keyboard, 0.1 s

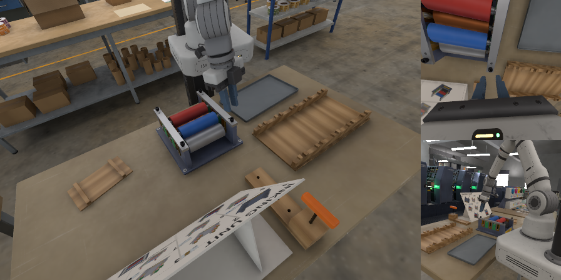R 23 385 494, 14 98 -12, 69 -1 72, 22. Base. Camera 552, -7 73 68, 100 9 0

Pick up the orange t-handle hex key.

B 4 0 0.0
